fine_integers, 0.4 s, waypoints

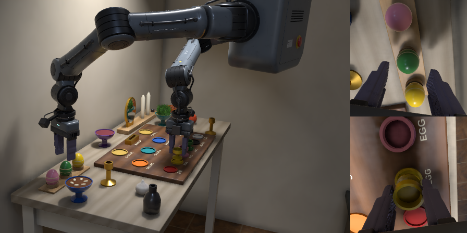R 242 141 65, 0 0 -100, -97 -26 0, 39. L 476 486 95, 0 0 -100, 99 -13 0, 56. Base. Camera -478 1341 634, 50 -81 -30, -84 -54 7
24222,14147,6526,-24895,19160,-22,3914,47637,48620,9469,23659,20660,8,5608,0,0,0

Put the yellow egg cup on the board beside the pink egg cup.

24217,14146,5649,-24883,19165,4,3435,47546,48633,7778,23657,20668,16,5608,-16,-2,1
